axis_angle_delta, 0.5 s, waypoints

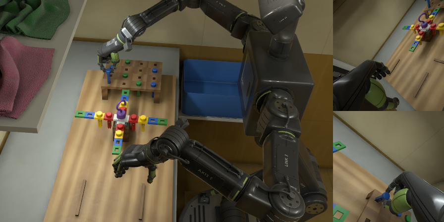R 598 -219 155, 0 0 -100, 100 0 0, 8, tips 15 30 124, 15 62 125, 7 44 70, -10 40 62, -21 40 56. L 437 354 231, 0 2 -100, -90 44 1, 66, tips 15 -6 124, 21 -87 125, 4 -87 125, -13 -87 121, -27 -87 110. Base. Camera 388 1103 1161, -2 -74 -67, -100 -3 6

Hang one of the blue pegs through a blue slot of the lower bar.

right position: -0.5 4.2 9.6; rotation: -0.95 -0.32 0.00 0.5; gripper: 0.0; thumb: 0.1 1.4 -0.4; index: 0.2 -1.2 -0.4; middle: 0.0 0.0 -0.6; ring: 0.0 0.1 -0.4; little: 0.0 0.1 -0.4
left position: 0.0 0.0 0.0; gripper: 6.6; thumb: 0.1 0.0 0.1; index: 0.0 0.0 0.0; middle: 0.0 0.0 0.0; ring: 0.0 0.0 0.0; little: 0.0 -0.3 -0.1
base: 0.0 0.0 0.0
